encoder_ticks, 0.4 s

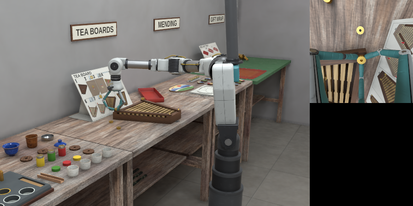R joints 84 47 -75 57 -100 92 -133, 677 -373 37, 0 0 -100, 79 -62 0, 21, tips 0 -17 168, 15 8 168, -15 9 168. Torso joints 287. Base. Camera -27 1683 687, 21 -94 -26, -97 -22 1
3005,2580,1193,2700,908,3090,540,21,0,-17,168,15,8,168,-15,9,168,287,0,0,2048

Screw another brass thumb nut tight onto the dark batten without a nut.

2994,2577,1216,2700,893,3099,1203,4,0,-9,162,5,3,161,-4,1,161,287,0,0,2048
